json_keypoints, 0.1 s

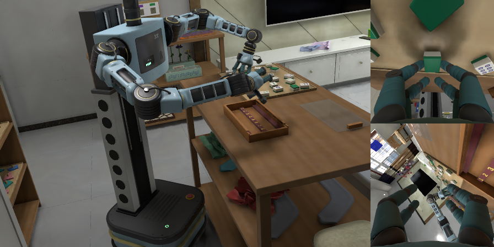R 548 74 162, 5 95 -29, -69 -18 -71, 55, tips 19 -36 131, 19 35 131, -19 36 131, -19 -35 131. L 320 441 40, -29 -31 -90, 72 -69 0, 26, tips 19 21 131, 19 -21 131, -19 -13 129, -19 12 129. Base. Camera 963 -1230 648, -46 78 -42, 88 46 -11
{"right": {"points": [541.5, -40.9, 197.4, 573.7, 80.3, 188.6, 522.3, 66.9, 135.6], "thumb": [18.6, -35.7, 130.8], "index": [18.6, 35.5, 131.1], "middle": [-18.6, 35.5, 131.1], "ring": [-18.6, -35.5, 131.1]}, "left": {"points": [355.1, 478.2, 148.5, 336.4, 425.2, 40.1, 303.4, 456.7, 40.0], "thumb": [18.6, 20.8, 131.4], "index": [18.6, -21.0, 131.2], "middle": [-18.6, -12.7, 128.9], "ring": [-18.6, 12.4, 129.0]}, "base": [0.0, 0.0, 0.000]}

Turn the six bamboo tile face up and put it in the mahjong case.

{"right": {"points": [541.4, -41.1, 197.4, 573.7, 80.2, 188.7, 522.1, 66.8, 135.6], "thumb": [18.6, -35.6, 130.8], "index": [18.6, 35.9, 131.1], "middle": [-18.6, 35.9, 131.1], "ring": [-18.6, -35.9, 131.1]}, "left": {"points": [354.7, 477.8, 145.6, 330.9, 430.3, 36.9, 308.6, 451.6, 36.9], "thumb": [18.6, 16.4, 130.3], "index": [18.6, -15.3, 130.0], "middle": [-18.6, -16.3, 130.0], "ring": [-18.6, 15.7, 129.9]}, "base": [0.1, 0.1, -0.001]}
